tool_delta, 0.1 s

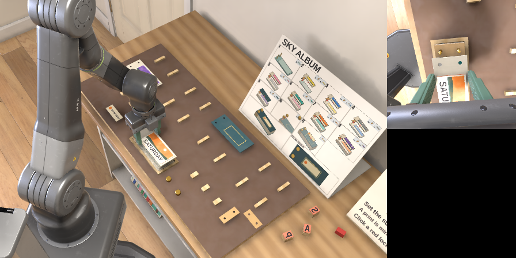R -140 1130 826, 0 100 0, 81 0 59, 57. Base. Camera 1208, 0 80 60, 100 0 0

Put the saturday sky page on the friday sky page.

R506500501500500500494 B500500500
